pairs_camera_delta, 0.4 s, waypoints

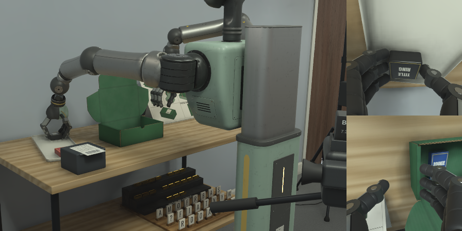R -44 -56 2028, -15 98 10, -71 -3 -70, 48, tips 0 -33 145, 23 32 147, 0 32 147, -23 32 147. L -513 77 1927, -21 85 48, -84 9 -54, 46, tips 0 32 145, 23 -31 146, 0 -31 146, -23 -30 146. Base. Camera 1302, 1 -97 -22

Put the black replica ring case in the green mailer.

R: position x=+0 y=+0 z=+0 rotation rx=+0.1 ry=+0.0 rz=+0.0 grip=+1 thumb thumb_x=+0 thumb_y=+0 thumb_z=+0 index index_x=+0 index_y=+0 index_z=+0 middle middle_x=+0 middle_y=+0 middle_z=+0 ring ring_x=+0 ring_y=+0 ring_z=+0 | L: position x=-1 y=-14 z=-4 grip=-15 thumb thumb_x=+0 thumb_y=-8 thumb_z=-2 index index_x=+0 index_y=+5 index_z=-1 middle middle_x=+0 middle_y=+6 middle_z=-1 ring ring_x=+0 ring_y=+5 ring_z=-1 | base forward=+0 left=+0 turn_left=+0.0
